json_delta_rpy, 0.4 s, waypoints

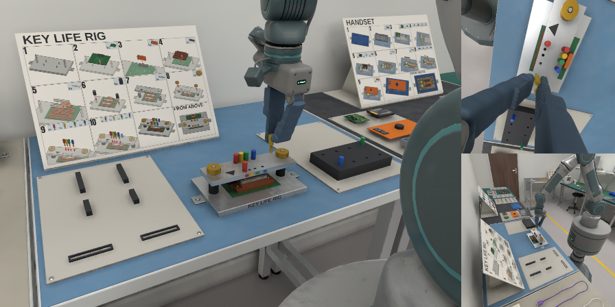R 517 33 111, 3 0 -100, 93 36 3, 9. Base. Camera -105 198 396, 88 -11 -45, -12 -99 2

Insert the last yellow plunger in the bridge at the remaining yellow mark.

{"arm": {"position": {"x": -12.1, "y": 44.3, "z": -21.8}, "rotation": {"roll": 0.6, "pitch": -0.1, "yaw": 0.0}, "grip": 0.08}}
